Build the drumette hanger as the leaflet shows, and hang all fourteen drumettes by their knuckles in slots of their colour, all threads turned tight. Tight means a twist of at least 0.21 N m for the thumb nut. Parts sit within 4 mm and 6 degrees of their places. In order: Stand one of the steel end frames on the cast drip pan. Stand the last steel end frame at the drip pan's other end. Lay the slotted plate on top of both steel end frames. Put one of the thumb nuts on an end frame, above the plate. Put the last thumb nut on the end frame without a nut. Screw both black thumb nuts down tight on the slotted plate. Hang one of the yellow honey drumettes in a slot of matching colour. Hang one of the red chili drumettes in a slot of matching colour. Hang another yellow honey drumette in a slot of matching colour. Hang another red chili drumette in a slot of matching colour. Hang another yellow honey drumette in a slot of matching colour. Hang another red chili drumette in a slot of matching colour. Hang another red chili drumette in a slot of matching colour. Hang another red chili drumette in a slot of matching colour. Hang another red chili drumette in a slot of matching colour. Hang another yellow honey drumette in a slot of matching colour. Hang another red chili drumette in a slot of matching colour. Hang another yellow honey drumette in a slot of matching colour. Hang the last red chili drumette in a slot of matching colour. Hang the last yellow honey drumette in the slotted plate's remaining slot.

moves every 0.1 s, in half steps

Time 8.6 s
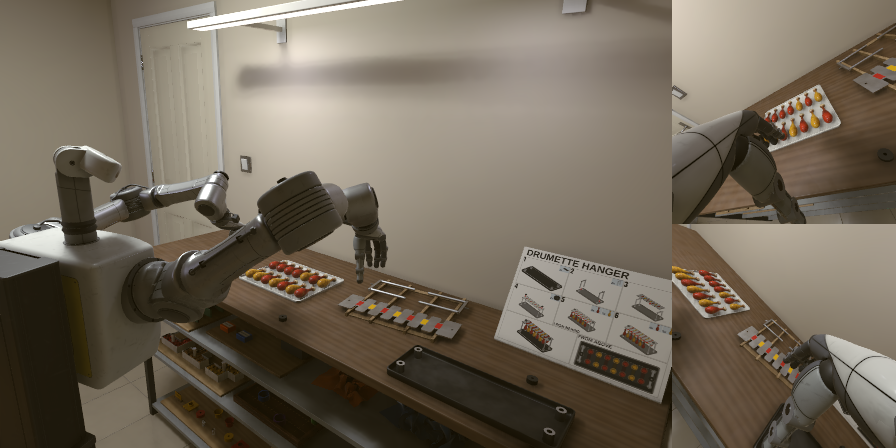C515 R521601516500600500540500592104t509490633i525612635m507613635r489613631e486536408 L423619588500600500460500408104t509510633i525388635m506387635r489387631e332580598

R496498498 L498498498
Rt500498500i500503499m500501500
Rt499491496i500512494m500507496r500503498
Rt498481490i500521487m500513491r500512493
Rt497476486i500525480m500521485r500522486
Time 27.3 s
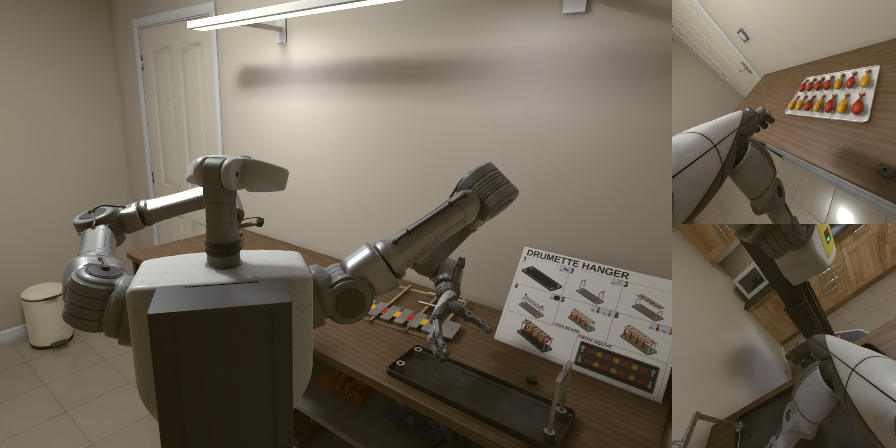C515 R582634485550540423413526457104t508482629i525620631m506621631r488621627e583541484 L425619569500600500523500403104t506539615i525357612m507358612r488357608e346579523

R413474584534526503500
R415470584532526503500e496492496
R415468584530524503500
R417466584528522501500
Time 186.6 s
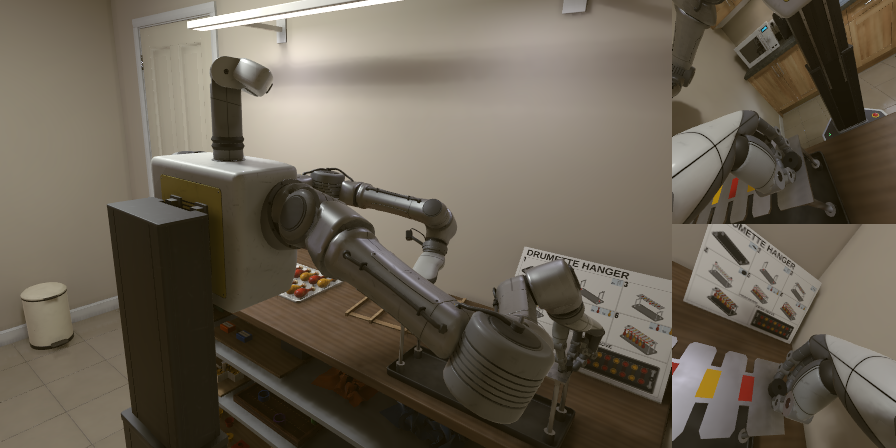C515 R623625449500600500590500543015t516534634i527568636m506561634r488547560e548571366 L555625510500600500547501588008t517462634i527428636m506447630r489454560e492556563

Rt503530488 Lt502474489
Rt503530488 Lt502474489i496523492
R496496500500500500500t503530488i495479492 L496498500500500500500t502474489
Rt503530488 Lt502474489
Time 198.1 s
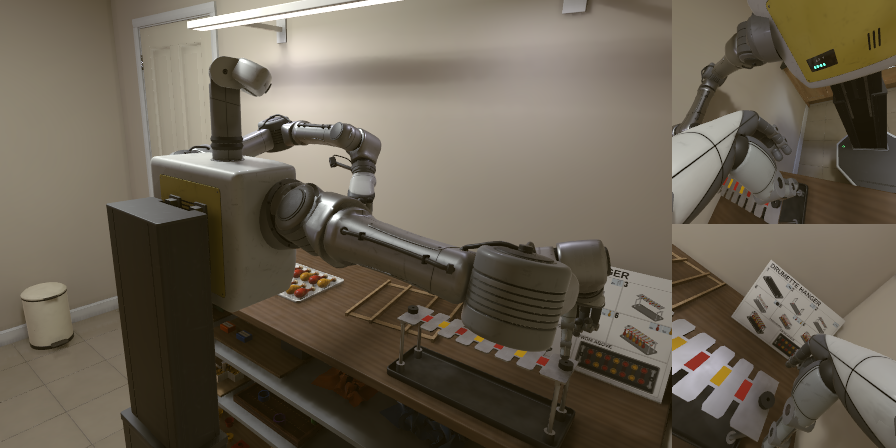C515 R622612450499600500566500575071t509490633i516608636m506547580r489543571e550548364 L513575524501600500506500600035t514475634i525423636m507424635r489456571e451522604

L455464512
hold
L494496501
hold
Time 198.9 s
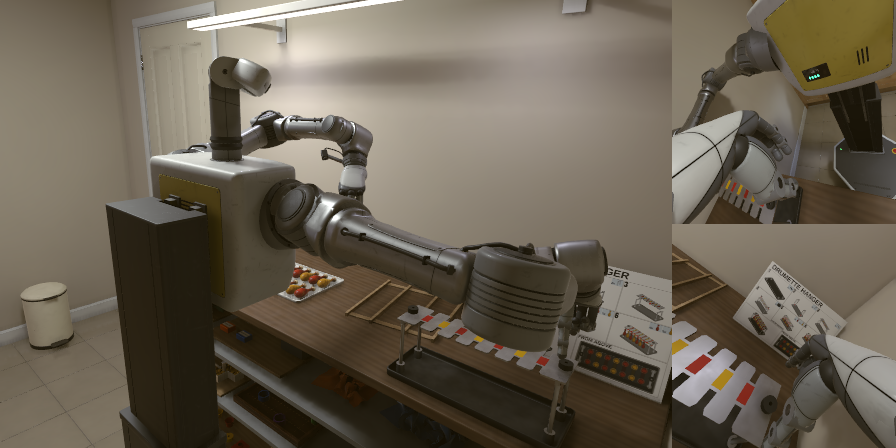C515 R621613454499600501566500575071t509490633i516608636m506547580r489543571e549548366 L507572527500600500505500600035t514475634i525423636m507424635r489456571e444519607

B501542519
B501552524
B501559527
B501563529
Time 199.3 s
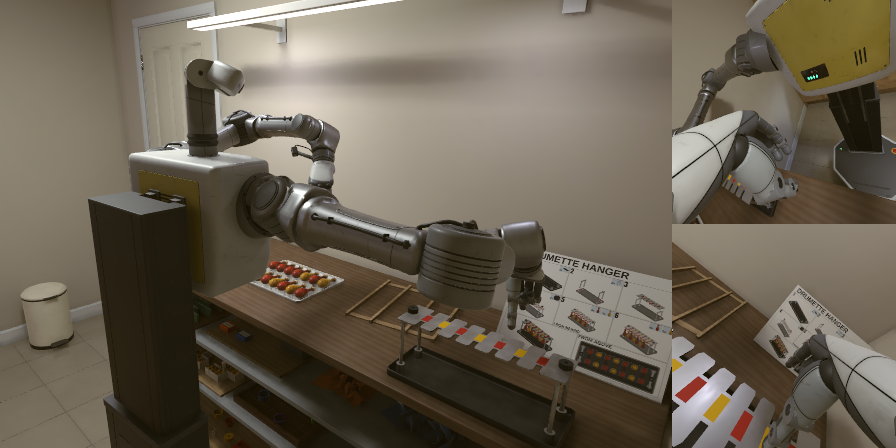C515 R603612483500600500560500580071t509490633i516608636m506547580r489543571e541548387 L484572549500600500498500600035t514475634i525423636m507424635r489456571e419519621

B501562529
B501557527
L501498494 B501548523
B501537518
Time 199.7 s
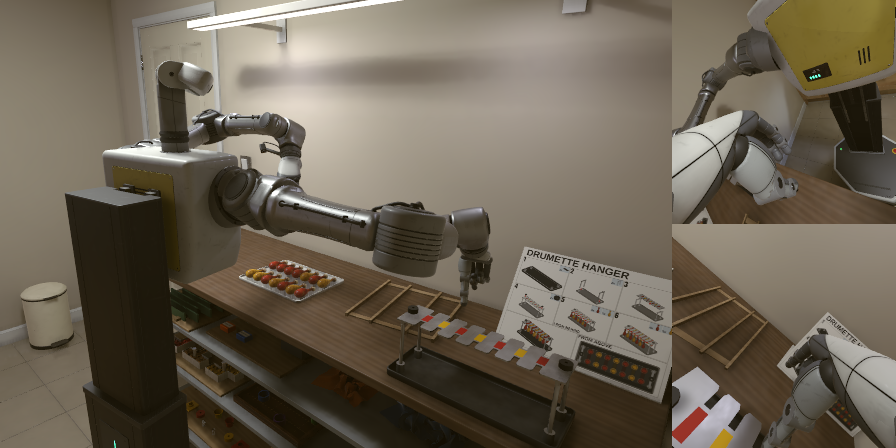C515 R585612510500600500554500584071t509490633i516608636m506547580r489543571e528548411 L461571567500600500490500600035t514475634i525423636m507424635r489456571e391519635

B501523511
B501511505
B503510505
R505504493 B506521510
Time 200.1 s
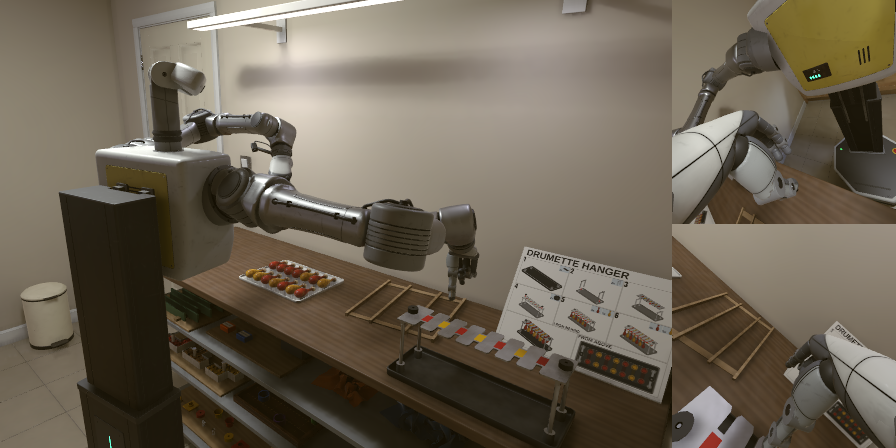C515 R581613517499600500552500585071t509490633i516608636m506547580r489543571e525548418 L457571570500600500488500599035t514475634i525423636m507424635r489456571e382519639

B509536516
B512548521
B514557525
B515562527
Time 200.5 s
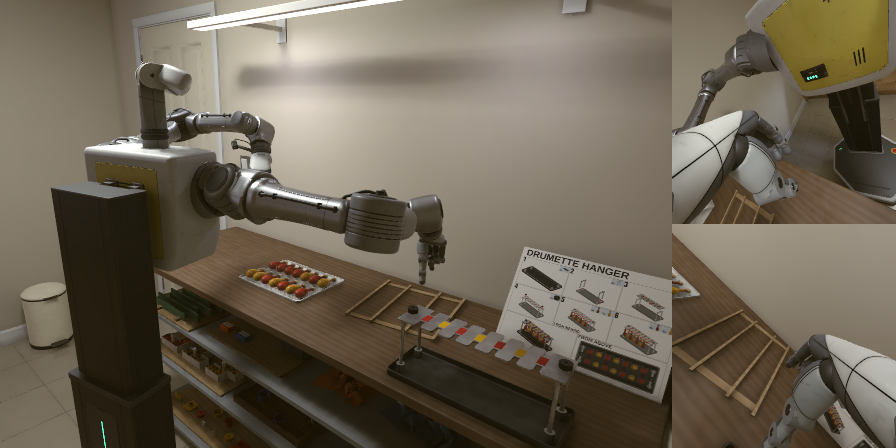C515 R563612545500600500547500588071t509490633i516608636m506547580r489543571e516547439 L435572591500600500482500598035t514475634i525423636m507424635r489456571e359519652

B515562527
B514558526
B513551523
B510540519
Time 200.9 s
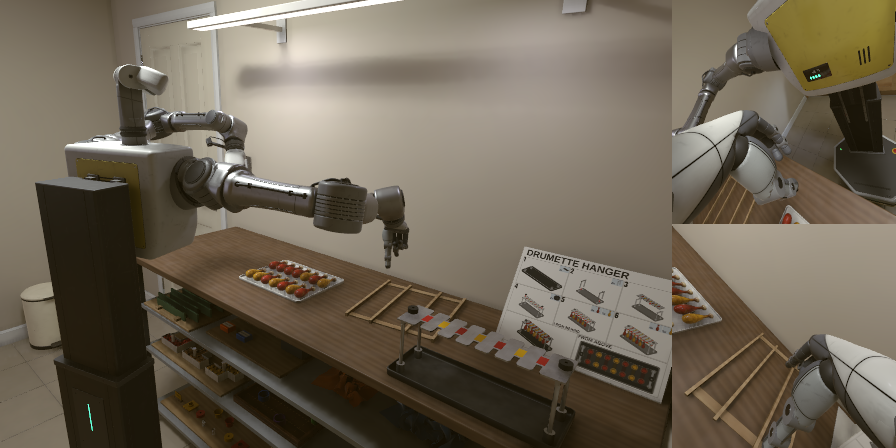C515 R543612573500600500540500591071t509490633i516608636m506547580r489543571e502548466 L412571610500600500475500597035t514475634i525423636m507424635r489456571e332519666

B507528513
B503514507
hold
hold
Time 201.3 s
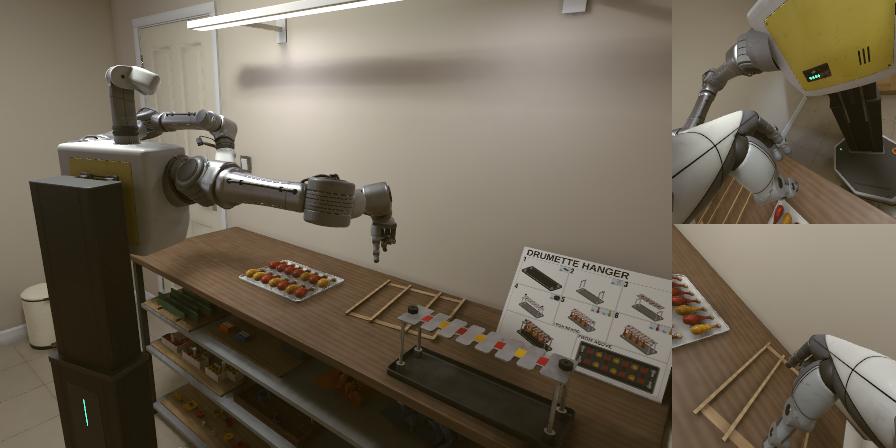C515 R537612580500600500539500592071t509490633i516608636m506547580r489543571e497548474 L406571614500600500473500596035t514475634i525423636m507424635r489456571e322519670

hold
hold
hold
hold
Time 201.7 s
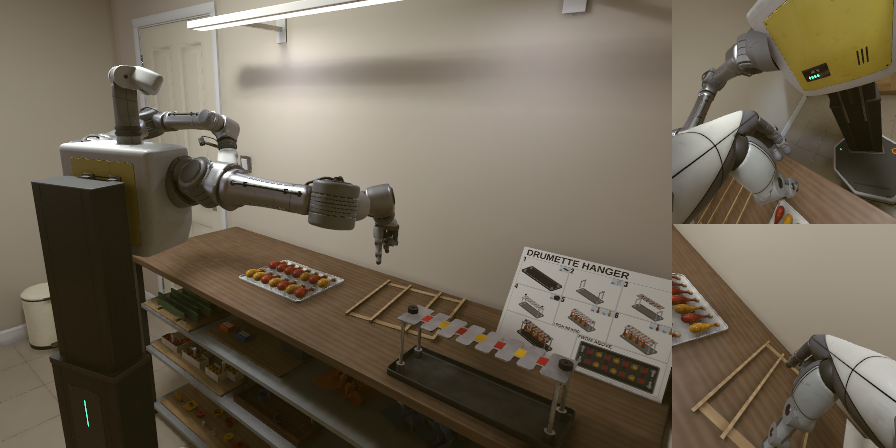C515 R538612579499600500539500592071t509490633i516608636m506547580r489543571e498548474 L407572614500600500473500596035t514475634i525423636m507424635r489456571e322519670

hold
hold
hold
hold
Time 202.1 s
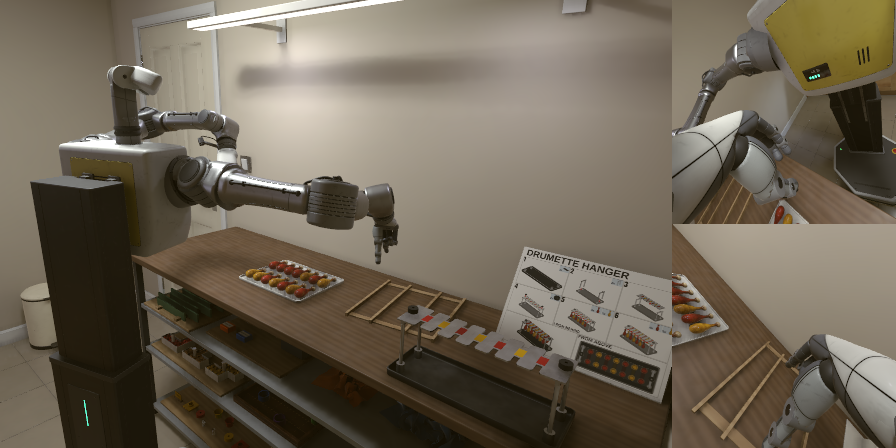C515 R538613579499600500539500592071t509490633i516608636m506547580r489543571e498548474 L407571613500600500473500596035t514475634i525423636m507424635r489456571e322519670

R489490513502494500500t501505501i499500500
R479484530504488502500t501508501i500497500
R467492551506480503500t502510501i500494500
R458508566509472505500t501510500i500491500
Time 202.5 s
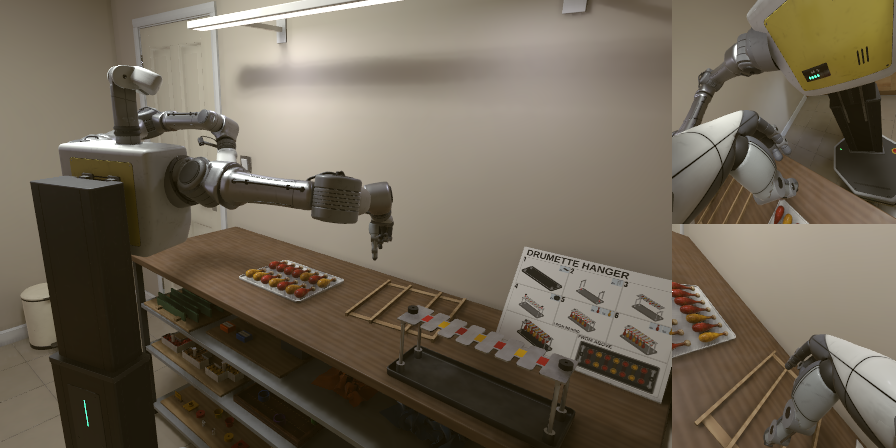C515 R535611585498600502531498595061t510498634i516604636m506547580r489543571e500546477 L407571614500600500473500596035t514475634i525423636m507424635r489456571e322519670

R453518579512466505500t502510500i500491500
R454524585513462507500t502509500i500490500
R452528589513460509500t501509500i500491500e531552571 Le506502499
R448532593513458511500t502510500i500491500
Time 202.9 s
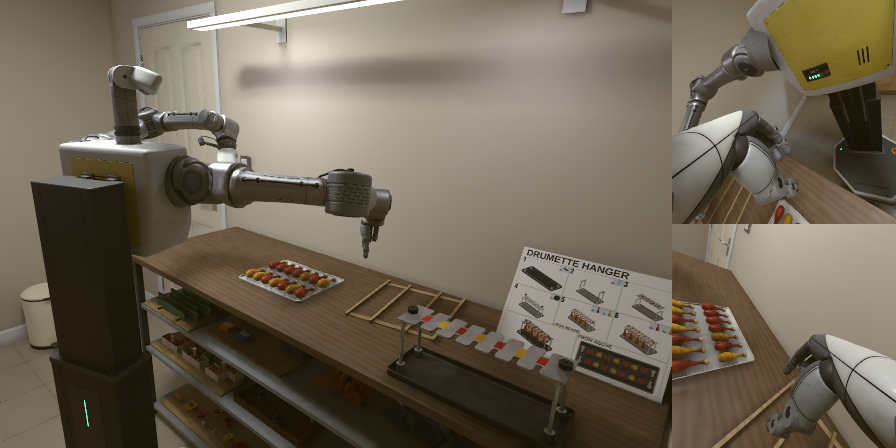C515 R525617605491599509503491600042t512511634i516590636m506547580r489543571e506546491 L407572614500600500474500596035t514475634i525423636m507424635r489456571e322519670

R443540598513456513500t502509500i500491500
R443542600513454515500t501509500i500490500
R447548597507450515500t501508500i500489499
R449554595501446516500t501507500i500493499
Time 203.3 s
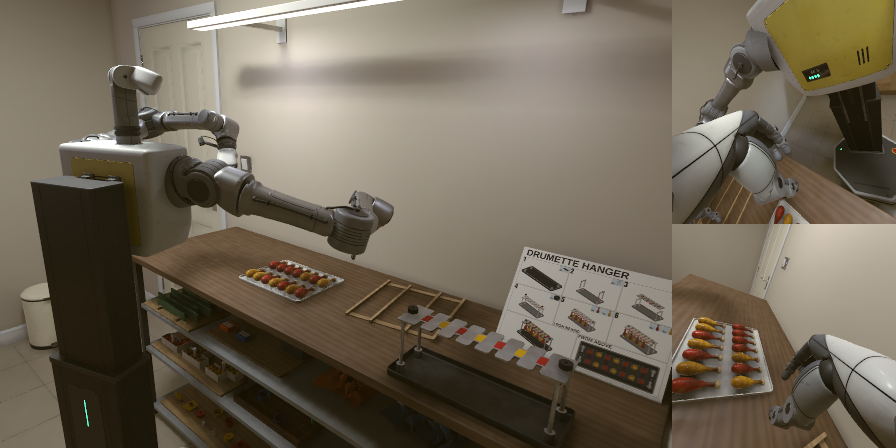C515 R514627625477597510470483594025t514522634i516578636m506547580r489543571e509572511 L407571613500600500473500596035t514475634i525423636m507424635r489456571e322519670

R452562591493444513500t501507500i500494500
R456568584486444505500t500505499i501490499m500500499
R459570574482448500500t500499500i499500500m501500500
R462568566479454494500t500501500i499500500m500500501
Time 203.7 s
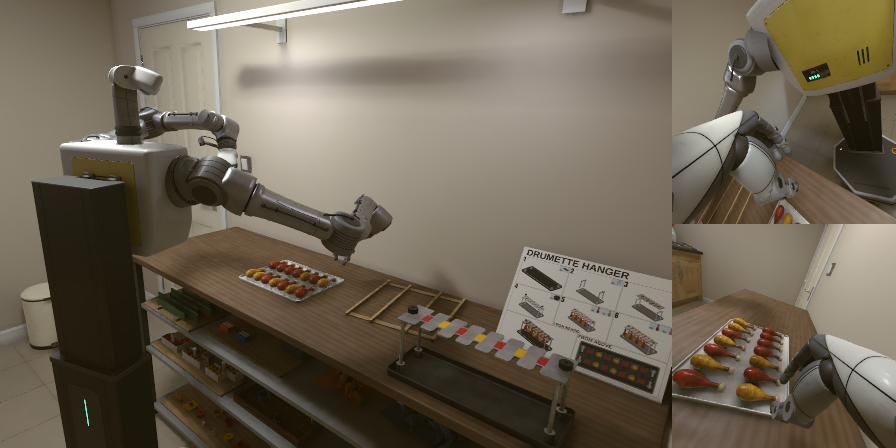C515 R505642642471595490437489577018t515526634i516573635m507547580r489543571e505586546 L407572614500600500473500596035t514475634i525423636m507424635r489456571e322519670

R469562551483464492500m500500501
R475556538487472489500
R484548522491482491500
R491538511495490494500
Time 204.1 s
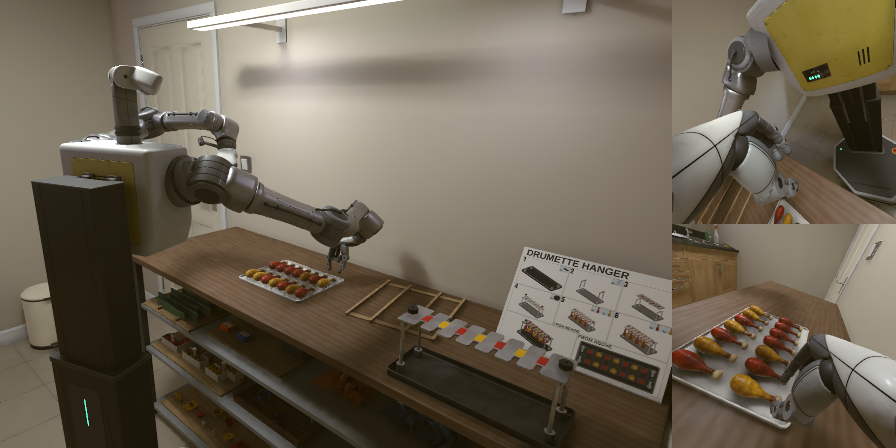C515 R501654649479595477424499565017t515527634i516574636m507547581r489543571e496587570 L407571614500600500473500596035t514475634i525423636m507424635r489456571e322519669

R496522502
R496508498
R498498498
hold
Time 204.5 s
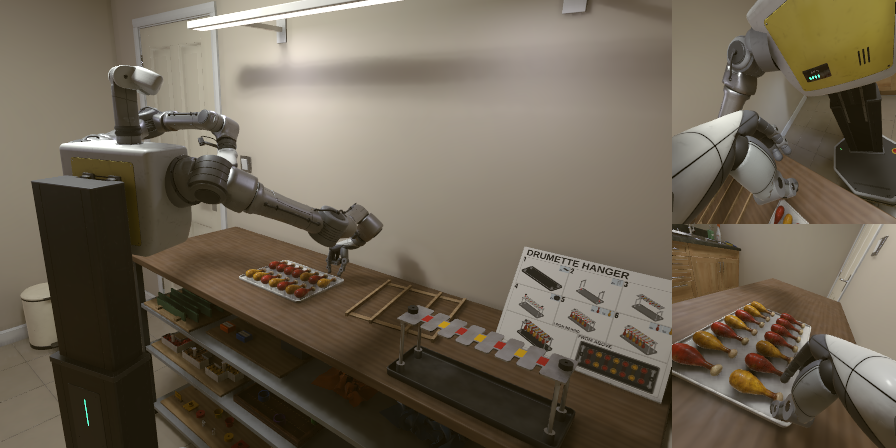C515 R501656650480595476423500564017t515527634i516574636m507547581r489543571e494588573 L407571614500600500473500596035t514475634i525423636m507424635r489456571e322519669

R498498498
R496512500500500498500
R496526502500502498500t500501500i500498500
R498532502t501505500i501495500
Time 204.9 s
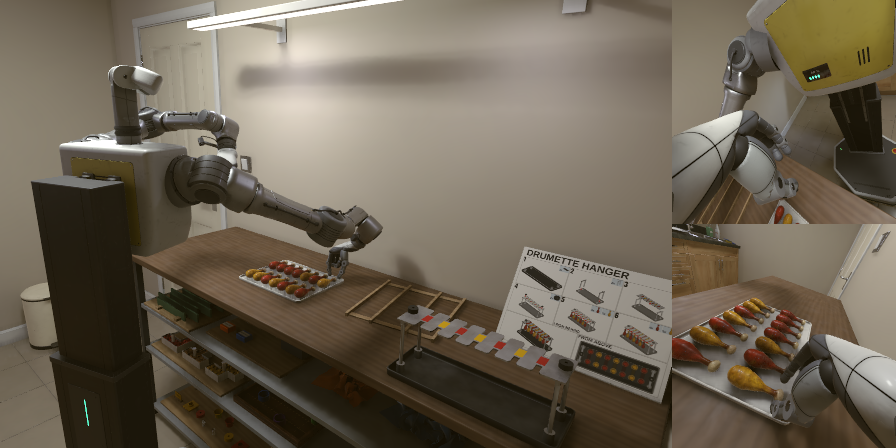C515 R501660650480595476424500565016t515528634i516573636m507547581r489543571e493589574 L407571614500600500473500596035t514475634i525423636m507424635r489456571e322519670

R498530500i501494500
R498518498t501505500i501494500
Rt501504500i500494500
Rt501503500i500494500
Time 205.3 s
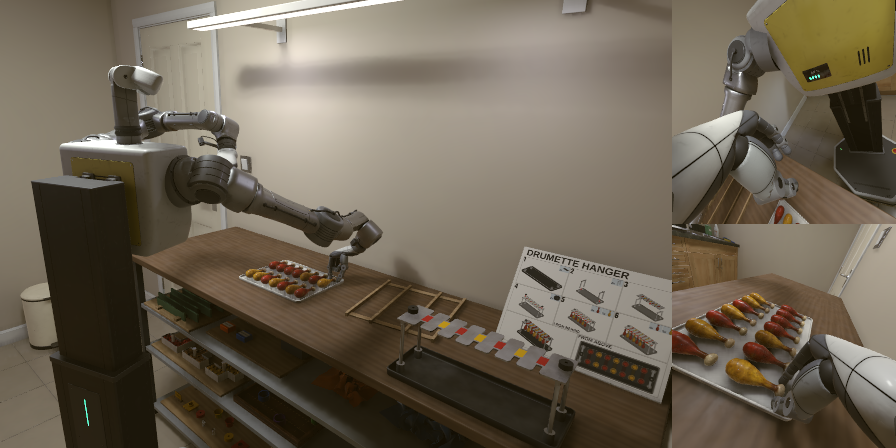C515 R502664651480595477424500565008t516533634i517567636m507547581r489543571e491590577 L407572614500600500473500596035t514475634i525423636m507424635r489456571e322519670

Rt500502499i500496498m500500499
Rt500505498i501494497m500500497r500500497
R496498496t500504499i500497499m500500496
Rt500504499r500500497
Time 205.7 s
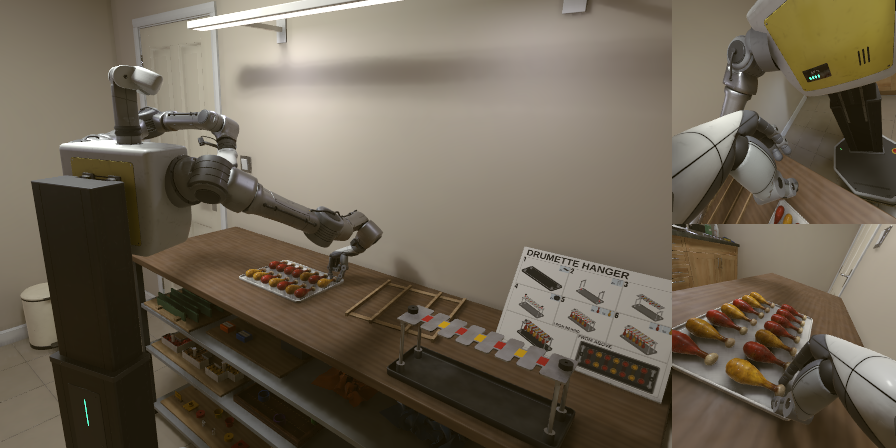C515 R502664650480595476424500565008t516533634i517566635m507547577r489544568e491590577 L407572614500600500473500596035t514475634i525423636m507424635r489456571e322519670

Rt500504499m500500497r500501497
Rt500503499i501497499m500500497
hold
hold
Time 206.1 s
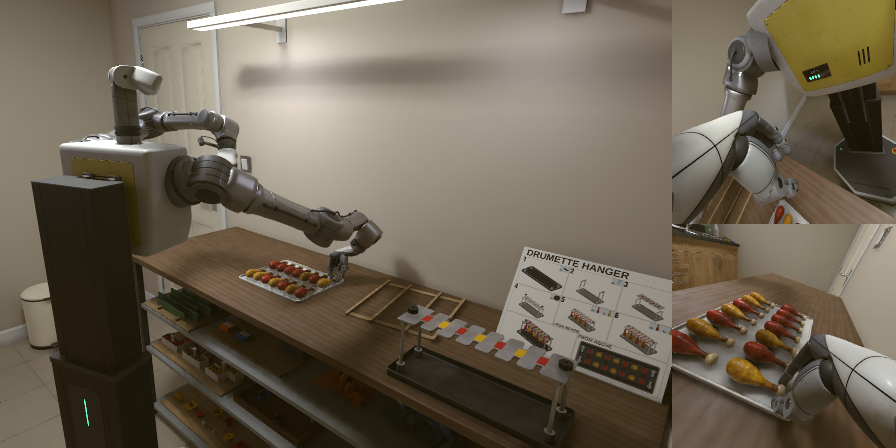C515 R502664650480595477424500565008t516533634i517566636m507547574r489544566e491590577 L407572614500600500473500596035t514475634i525423636m507424635r489456571e322519669

R496490496507500493500
R493480495519500484500
R493470491532500473500e547510395
R491462487541500466500t500505499i500495499m500500499r500500499e545506379
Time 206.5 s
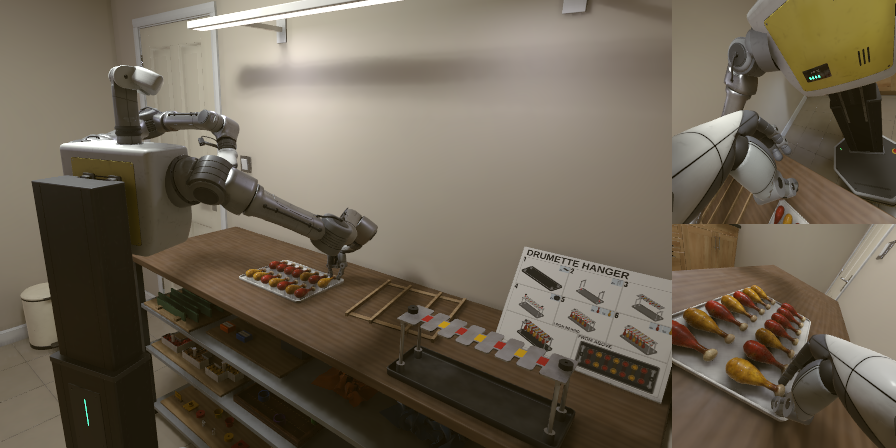C515 R502660650494599491424501565008t516533634i517566635m507547574r489545566e497592563 L407572614500600500473500596035t514475634i525423636m507424635r489456571e322519670

R489458485547500462500t500506499
R487458487550500459500t500507499i500494498m500500498r500501498
R487460491549500461500t500507499i501493498m500501497r500501498
R487460491545498466500t500508498i501492498m500500497r500501497
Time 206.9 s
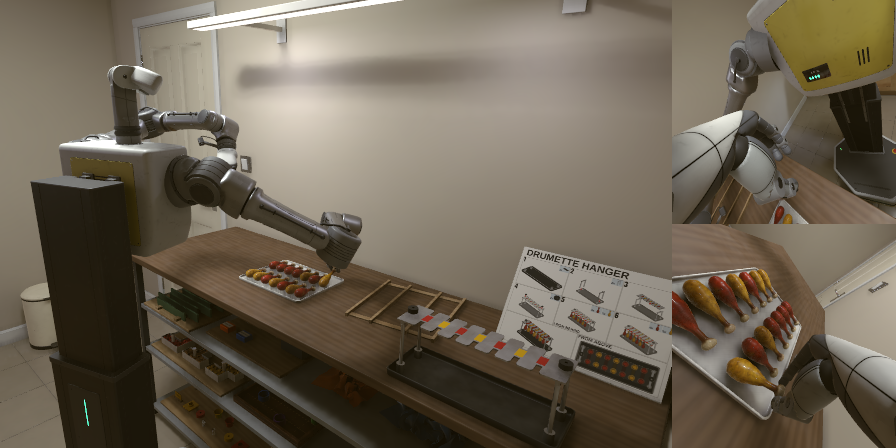C515 R501652649522595524424501565007t516533634i517565635m507548571r489545564e502593539 L407571614500600500473500596035t514475634i525423636m507424635r489456571e322519670

R489452491541498468500t500508498i501493498m500500497
R489444489537500470500t500510498i501492498m500501497r500501498
R497438484528504479500t500510498r500501498
R508440477519510488500t500510498
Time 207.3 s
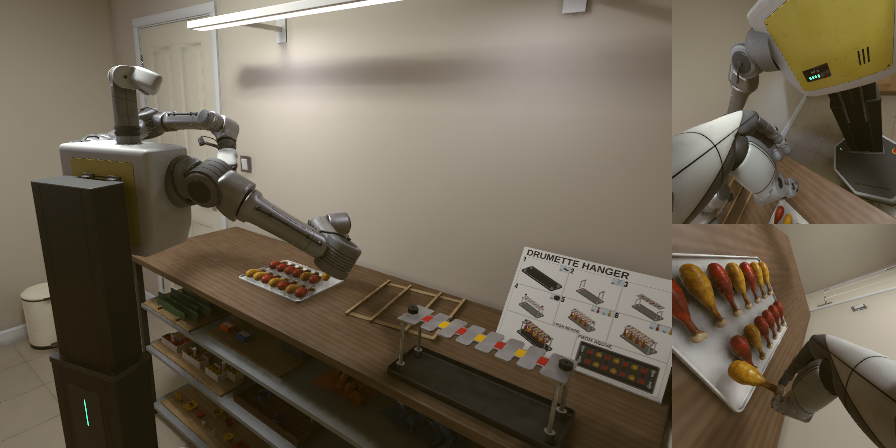C515 R500640647538582543425500566007t516534634i517565636m507549568r489547561e502595524 L407571614500600500473500596035t514475634i525423636m507424635r489456571e322519670

R529446461517522492500t500509497e485518445
R547452443518536494500t500509497e469536429
R561462424520546494500t500509497e450556420
R570468413519554492500t500509497e431572422
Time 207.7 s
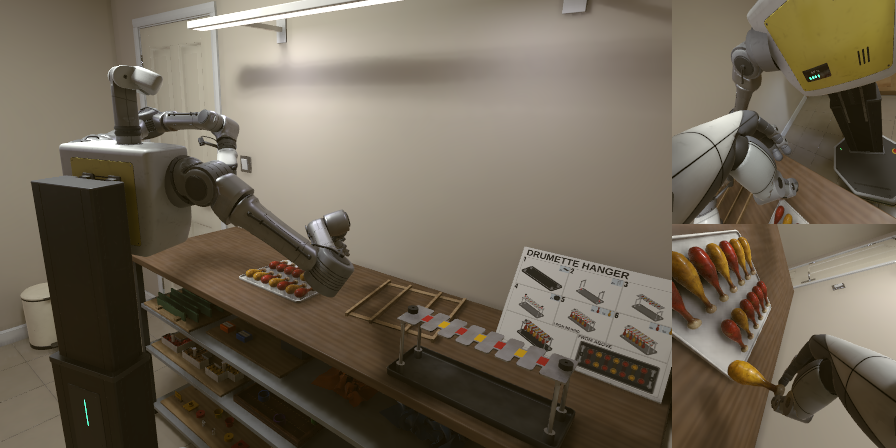C515 R511631635552575541444493583007t516534634i517565636m507549568r489547560e496601510 L407572614500600500473500596035t514475634i525423636m507424635r489456571e322519670

R574476405519560488500t500509498
R576480405517562486500t500509498
R574488405513564485500t500509498
R574492407509564485500t500509497
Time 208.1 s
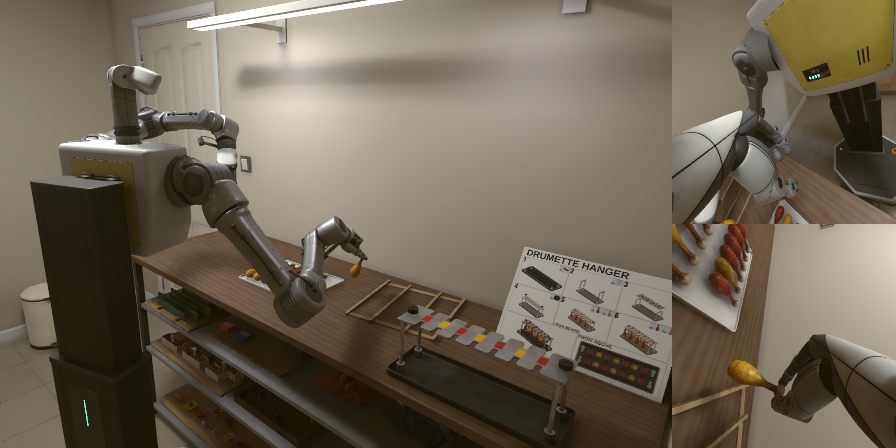C515 R525627617570567526477487596007t516534634i517565636m507549568r489547560e478616499 L407571613500600500473500596035t514475634i525423636m507424635r489456571e322519670

R572496405505566486500t500509497
R570498405501566486500t500509497
R568500405499566486500t500509498
R568500405495566488500t499509498
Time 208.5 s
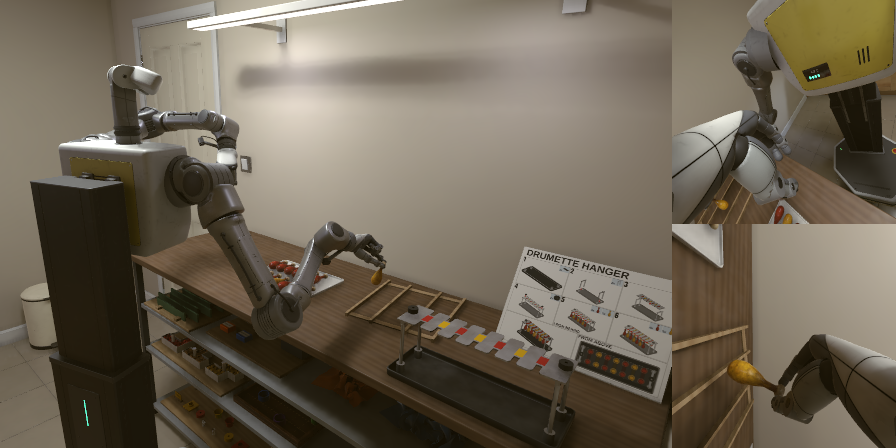C515 R542626594580559488525484595007t516534634i517565636m507549568r489547560e464628501 L407571614500600500473500596035t514475634i525423636m507424635r489456571e322519670

R566500406493566493500t499509498
R566500406493566495500t499509497
R566500406491566495500t499509497
R563498404492566497500t499509497
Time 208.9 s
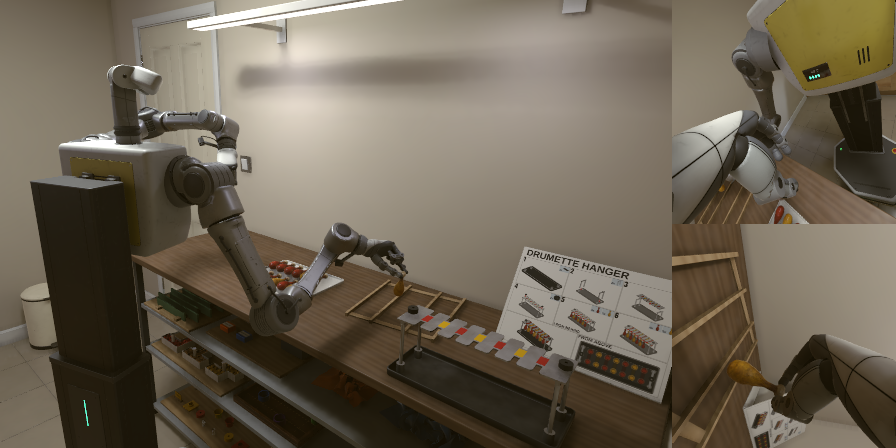C515 R556626573568555452565487575007t516534634i517565636m507549568r489547560e461632511 L407572614500600500473500596035t514475634i525423636m507424635r489456571e322519670

R563496402492566501500t499509498
R563496400494566505500t499509498
R565494398497564506500t499509498
R563494394497564506500t499509498
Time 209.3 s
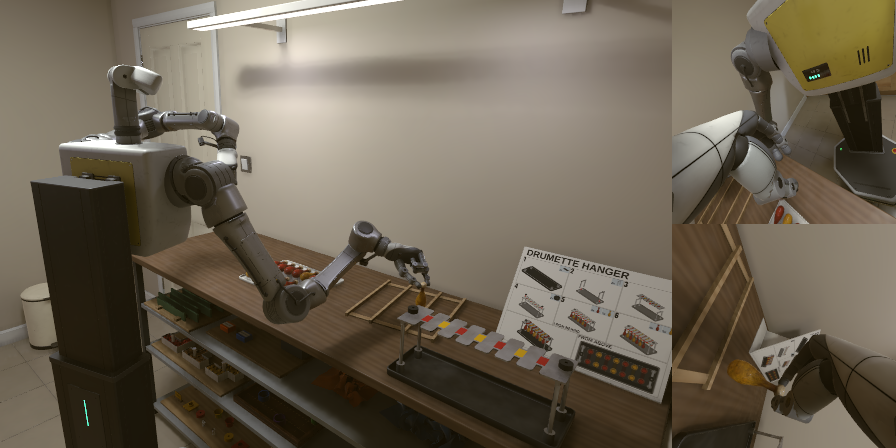C515 R569625550538555426591491540007t516534634i517565636m507549568r489547560e467630521 L407572614500600500473500596035t514475634i525423636m507424635r489456571e322519670

R560492390499564508500t499509497e566458542
R558490388503564508500t499509497e572450538
R552490389507560507500t499509497e569446532
R544492391507556507500t499509498e564444524
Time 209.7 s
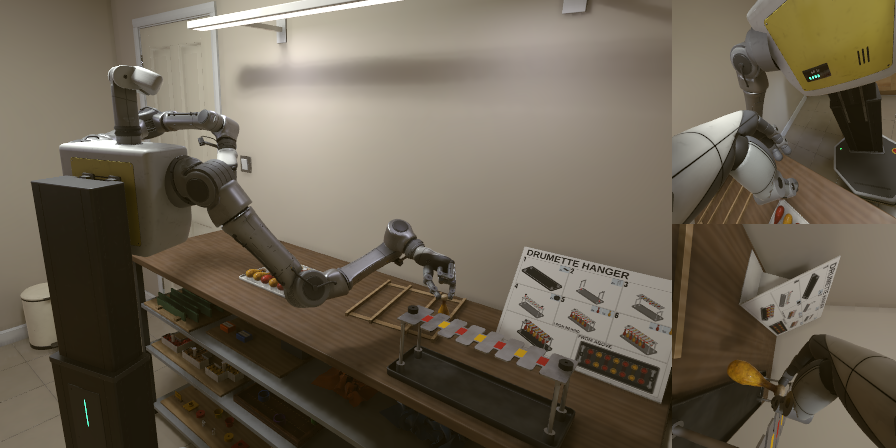C515 R579624527500559419600496497007t516534634i517565636m507549568r489547560e480621528 L407571614500600500473500596035t514475634i525423636m507424635r489456571e322519670

R529492403507546505500t499509498
R516494416506536503500t499509498
R502496434506524503500t499509497
R490498453504514502500t499509497
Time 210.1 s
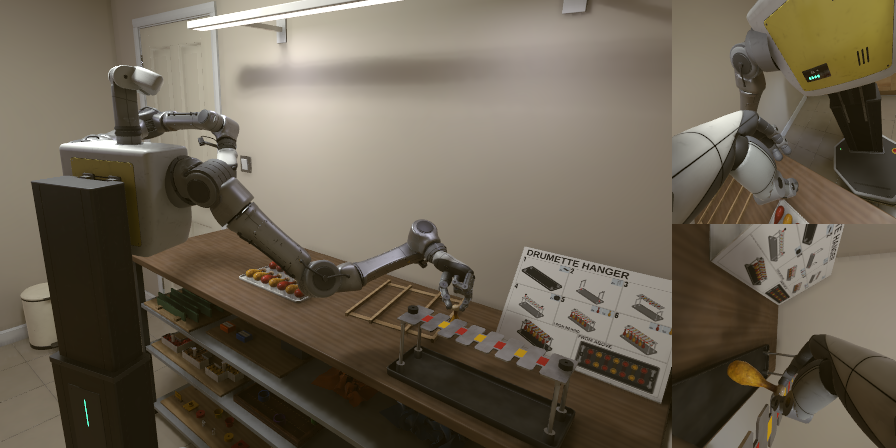C515 R581624512480562424597499474007t516534634i517565636m507549568r489547560e489613528 L407571614500600500473500596035t514475634i525423636m507424635r489456571e322519670

R488500475t498508498i501493498
Rt498505499i501495499m500499501r500499501
R496498498t498504499i501496499m500499503r500499503
Rt498505499
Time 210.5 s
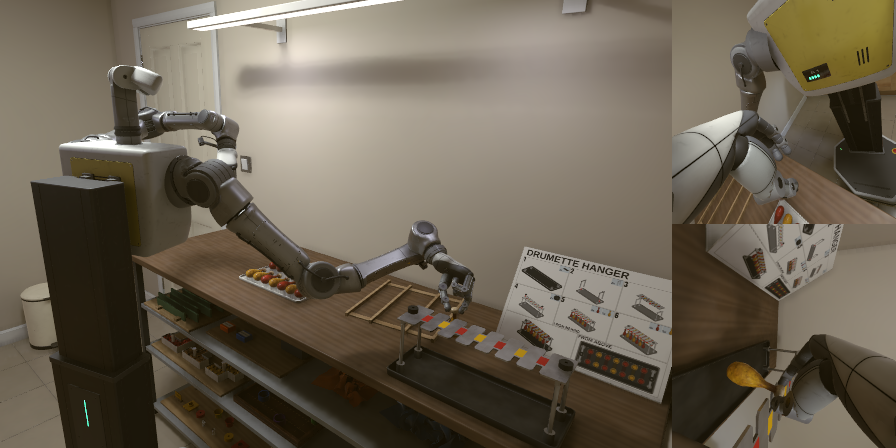C515 R580624509479562425596499472007t516533634i517565636m507548569r489546561e488613526 L407571614500600500473500596035t514475634i525423636m507424635r489456571e322519670

R498498498t498505499m500499503r500499503
R495496490t498505499m500500502r500499502
R490496481t498505499m500500502
R486496475t498505499r500500501
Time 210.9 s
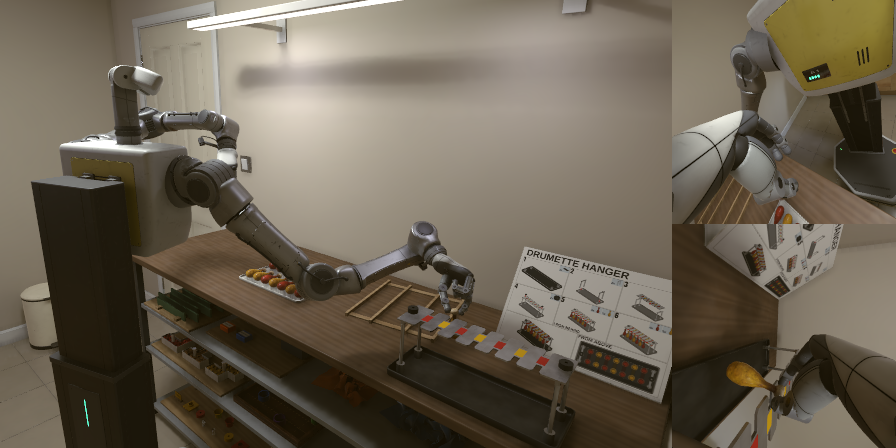C515 R579624507479562424596499472007t516533634i517565636m507548573r489545564e488614525 L407572614500600500473500596035t514475634i525423636m507424635r489456571e322519670

R482498476t498505499
R480502480t498505499
R483504486t498505499i500496499
R489502491t499502499i500499499
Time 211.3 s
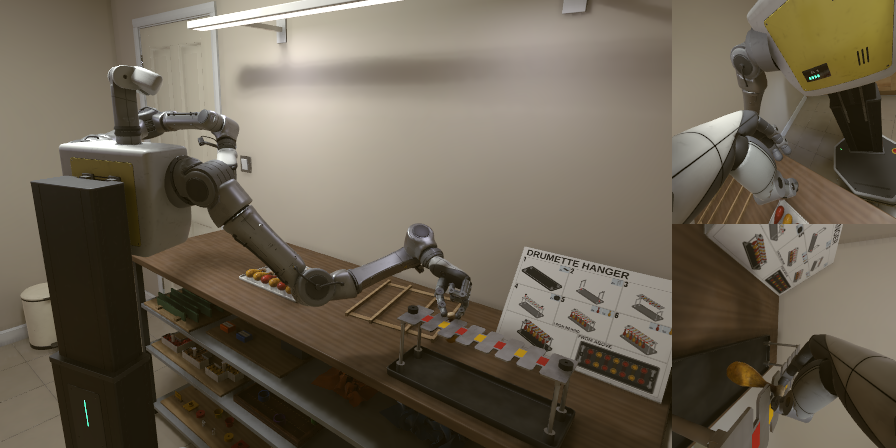C515 R576625503479562424596499473008t516533635i517565636m507548573r489545565e485616521 L407571614500600500473500596035t514475634i525423636m507424635r489456571e322519670

Rt500499500i500501500
hold
R498498500t500499500i500501500
Rt500498500i500502500
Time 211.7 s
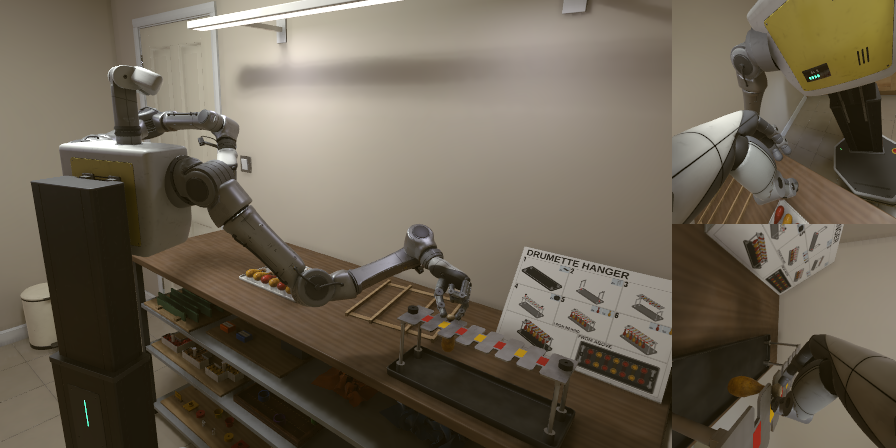C515 R576625503479562424596499472009t515531635i517566636m507548573r489545565e485617521 L407572614500600500473500596035t514475634i525423636m507424635r489456571e322519670

Rt500497500i500504500m500500501
Rt499495500i499507500m500499503r500499503
Rt500497500m500499504r500499505
Rt500499500i499503500m500499504r500499505
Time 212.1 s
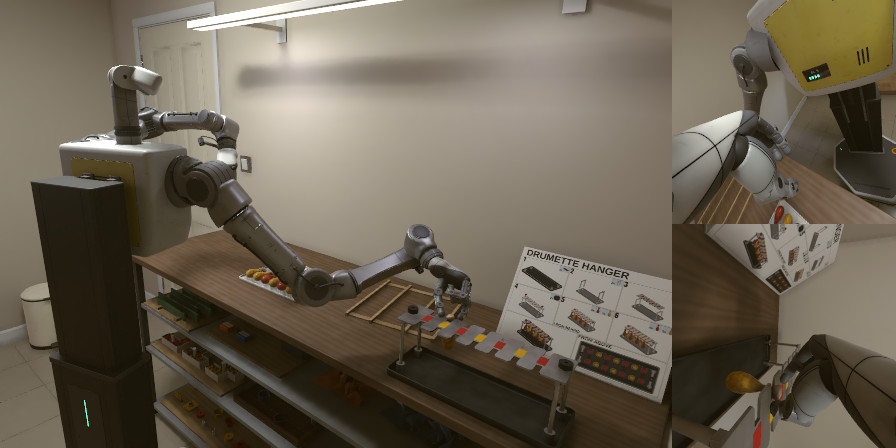C515 R576625503479562424596499472016t515527635i517572636m507547576r489544568e485617521 L407572614500600500473500596035t514475634i525423636m507424635r489456571e322519670

hold
Rm499500502r500500502
Rm499501502
hold
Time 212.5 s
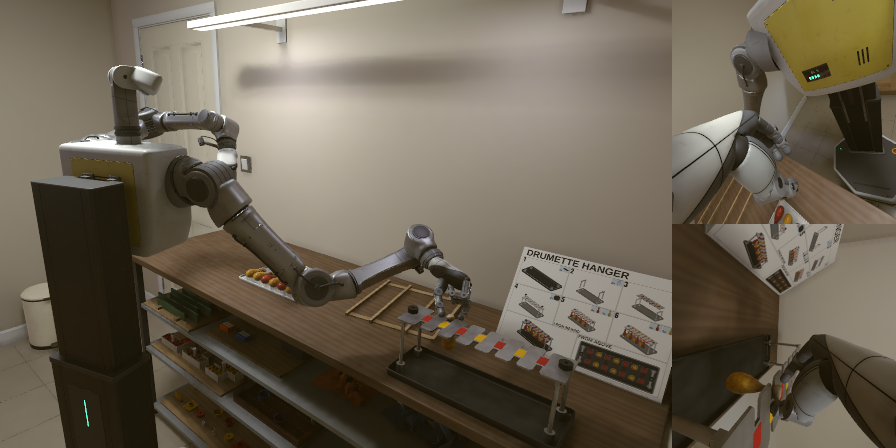C515 R576625503479562424596499472016t515528635i516573636m507547579r489544571e485617521 L407571614500600500473500596035t514475634i525423636m507424635r489456571e322519670

hold
R496476502m500500501
R493458507498496500500
R488456525496486500500
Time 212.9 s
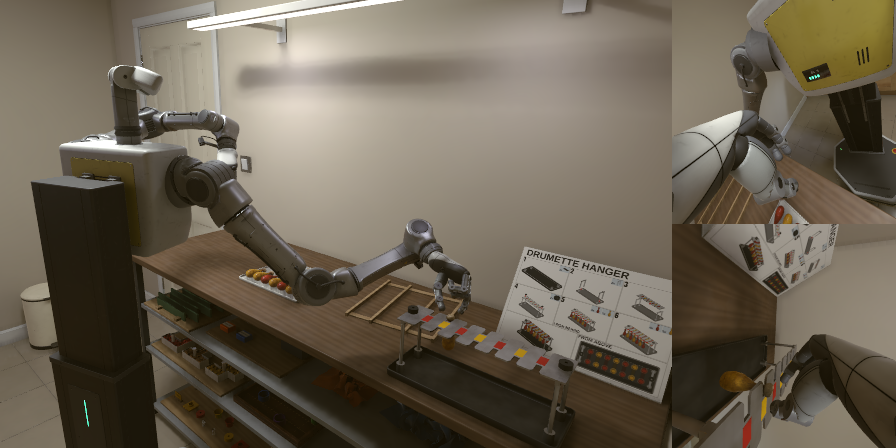C515 R576621504479562424596499473016t515528635i516573636m507547580r489544571e485616521 L407571614500600500473500596035t514475634i525423636m507424635r489456571e322519670

R482468546492474501500
R474476569490460501500
R468482585490450501500
R463486596494444501500
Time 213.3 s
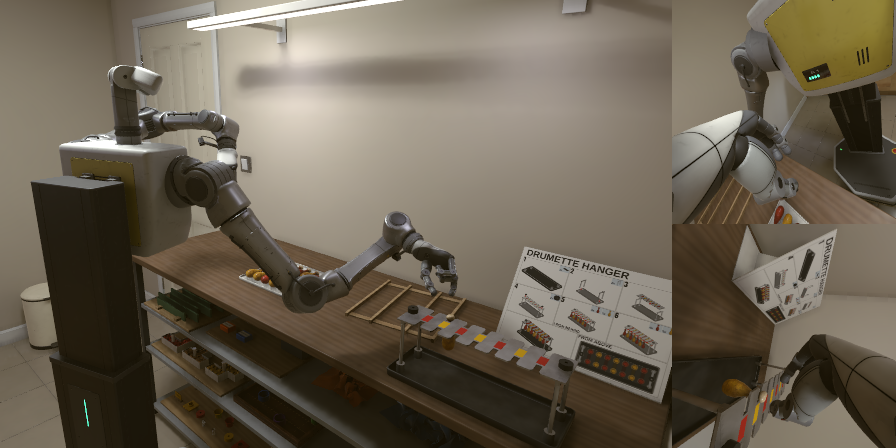C515 R572616520504556417600499505016t515528635i516573636m507547580r489544571e480621520 L407572614500600500473500596035t514475634i525423636m507424635r489456571e322519670

R461492600498442500500e463528485
R461496600502440500500
R461500600504440502500
R461506600508440501500
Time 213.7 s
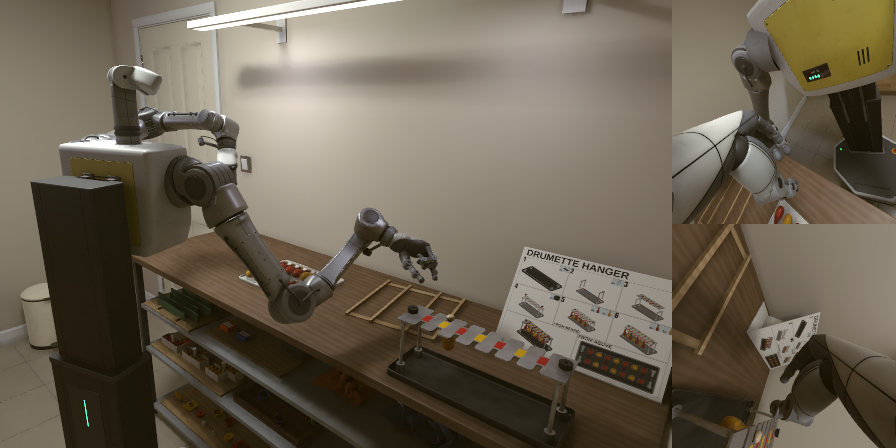C515 R566615542538557427589499546016t515528635i516573636m507547580r489544571e471627516 L407571614500600500473500596035t514475634i525423636m507424635r489456571e322519670

R461510600514440505500
R461514598519442508500
R459518596521442510500
R459524596521444514500
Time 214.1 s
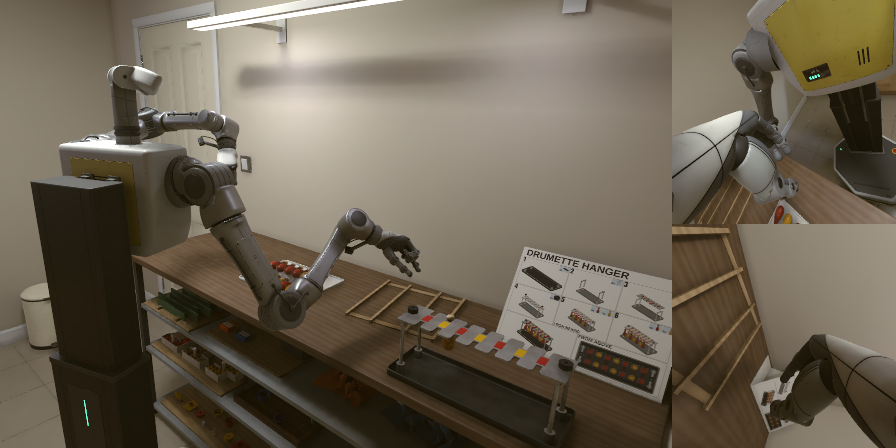C515 R559619563560566455563496577016t515528635i516573636m507547580r489544571e465630513 L407572614500600500473500596035t514475634i525423636m507424635r489456571e322519670

R459528596522446520500
R458532594522446526500
R456534594521448530500
R452536595517450533500
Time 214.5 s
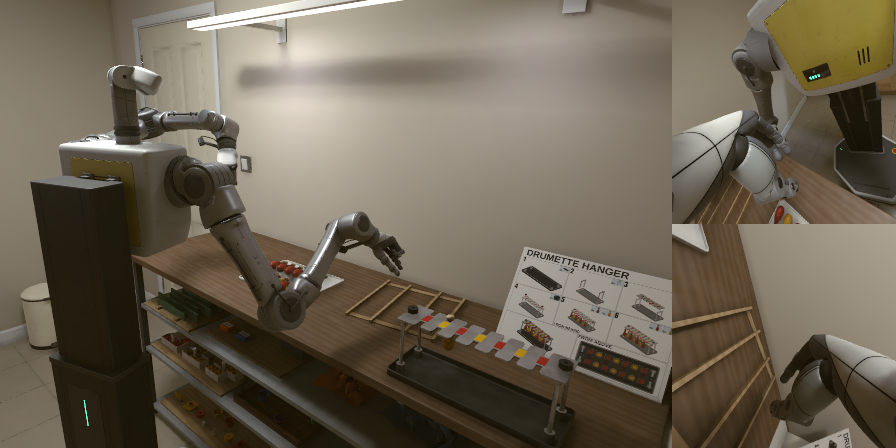C515 R551627585557581487532492594016t515528635i516573636m507547580r489544571e465630512 L407571614500600500473500596035t514475634i525423636m507424635r489456571e322519670

R449538597515450537500
R445538595512452539500
R442534594506454542500
R438532594500454540500
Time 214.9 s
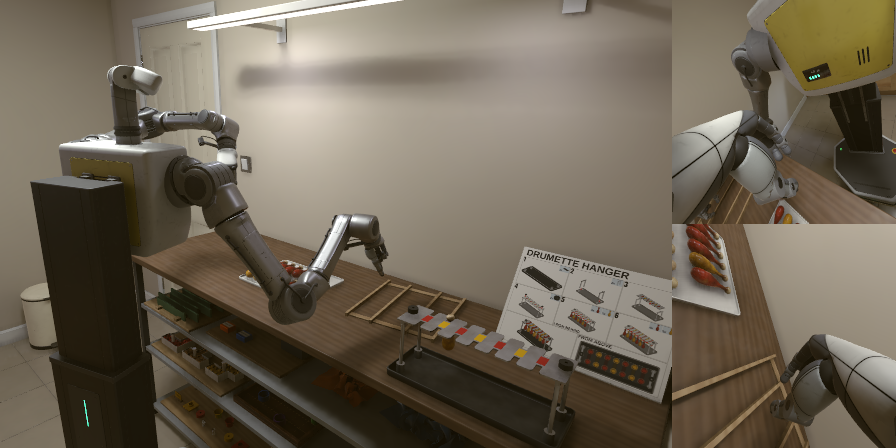C515 R539636606534594507502492600016t515528635i516573636m507547580r489544571e472626516 L407571614500600500473500596035t514475634i525423636m507424635r489456571e322519670

R434530594498454540500
R430530593494454539500
R428526591489456537500e537470591
R424524591485456534500e530470606
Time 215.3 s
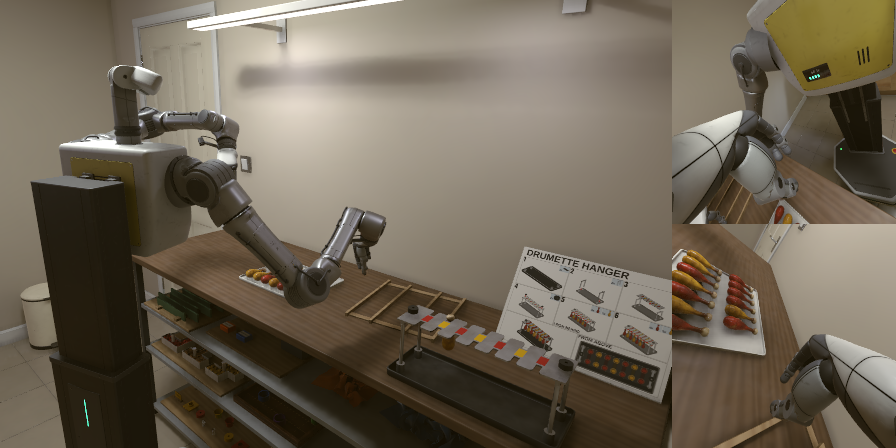C515 R524643625506600507472495596016t515528635i516573636m507547580r489544571e481621529 L407571614500600500473500596035t514475634i525423636m507424635r489456571e322519670

R420522592485456532500e523466614
R418522590483454530500e515460621
R418522588480456526500
R419524584480458522500
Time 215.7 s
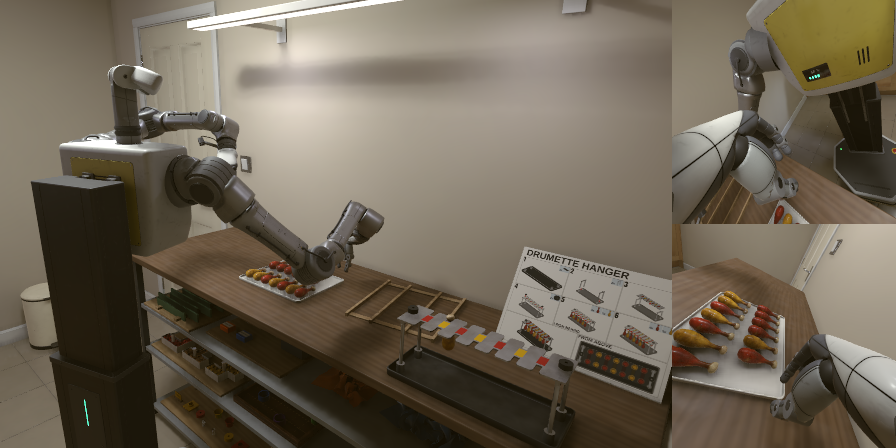C515 R509648641488599495446498584016t515528635i516573636m507547580r489544571e484613553 L407572614500600500473500596035t514475634i525423636m507424635r489456571e322519670

R425524577482460518500
R433524562485466513500
R446522549489472509500
R463522532493482507500
